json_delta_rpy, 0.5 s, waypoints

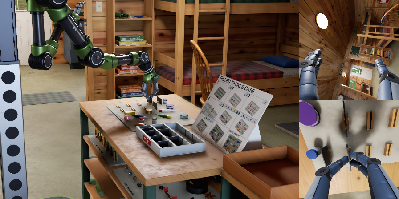R 650 14 54, -5 1 -100, -100 -1 5, 0, tips 0 -9 146, 12 7 147, -12 9 146. L 411 588 477, 64 71 29, 19 22 -96, 126, tips 0 75 145, 12 -74 147, -12 -74 147. Base. Camera -250 -2331 718, 35 90 -26, 93 -36 1

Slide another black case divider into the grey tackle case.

{"right": {"position": {"x": -8.5, "y": -49.4, "z": 34.2}, "rotation": {"roll": -0.1, "pitch": -0.1, "yaw": -7.0}, "thumb": {"thumb_x": 0.0, "thumb_y": 21.0, "thumb_z": -11.7}, "index": {"index_x": 0.0, "index_y": -18.4, "index_z": -9.1}, "middle": {"middle_x": 0.0, "middle_y": -16.0, "middle_z": -7.0}}, "left": {"position": {"x": -0.1, "y": 0.0, "z": 0.1}, "index": {"index_x": 0.0, "index_y": -0.1, "index_z": 0.0}, "middle": {"middle_x": 0.0, "middle_y": -0.1, "middle_z": 0.0}}, "base": {"forward": 0.1, "left": 0.1, "turn_left": 0.0}}
